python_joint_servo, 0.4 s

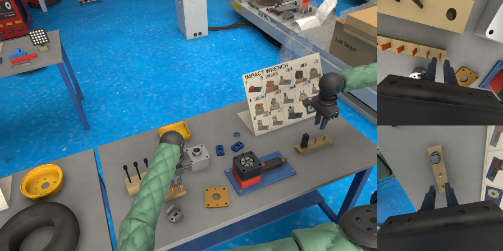R joints 78 60 -85 132 -99 90 -7, 564 -230 134, 0 0 -100, 98 -19 0, 24. L joints 67 65 -75 111 79 -88 33, 703 396 80, 0 0 -100, -19 -98 0, 18. Torso joints 661. Camera 3 675 1035, 66 -33 -67, -52 -85 -9
right.servo_j([1.369, 1.051, -1.490, 2.312, -1.720, 1.566, -0.122])
right.gripper.move(0.024)
left.servo_j([1.172, 1.137, -1.305, 1.932, 1.376, -1.532, 0.582])
left.gripper.move(0.018)
torso.move(0.661)

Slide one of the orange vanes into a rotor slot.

left.servo_j([1.169, 1.134, -1.306, 1.930, 1.373, -1.530, 0.587])
